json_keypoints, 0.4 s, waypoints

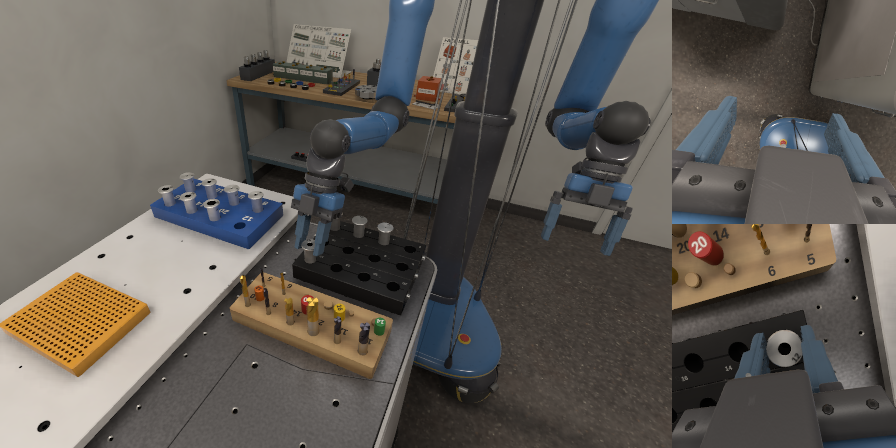R 562 -251 959, 38 -3 -92, -7 -100 0, 36. L 377 240 1013, 37 0 -93, 1 -100 0, 94. Base. Camera 1068 40 1449, -73 -33 -60, -42 91 1
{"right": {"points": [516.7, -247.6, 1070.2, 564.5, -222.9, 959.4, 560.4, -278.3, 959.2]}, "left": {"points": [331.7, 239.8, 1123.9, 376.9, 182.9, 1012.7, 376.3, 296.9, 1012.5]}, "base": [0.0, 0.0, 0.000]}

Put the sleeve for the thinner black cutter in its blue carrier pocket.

{"right": {"points": [516.3, -250.8, 1125.2, 564.2, -232.3, 1014.4, 559.7, -277.7, 1014.2]}, "left": {"points": [331.8, 239.9, 1123.9, 377.0, 183.0, 1012.7, 376.4, 297.0, 1012.5]}, "base": [-0.1, -0.1, 0.000]}
